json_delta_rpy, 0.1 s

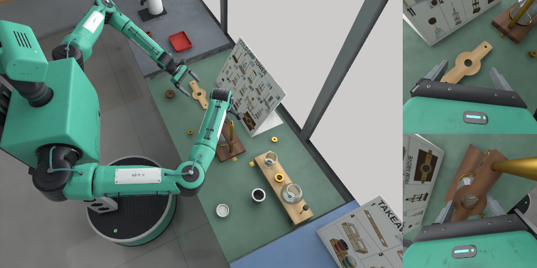R 644 31 147, 2 0 -100, -58 -81 -1, 78. L 547 359 59, 57 -46 -68, -63 -78 0, 104. Base. Camera 514 -610 1215, 2 50 -87, 98 -18 -8

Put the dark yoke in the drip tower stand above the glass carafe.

{"right": {"grip": 0.85}}
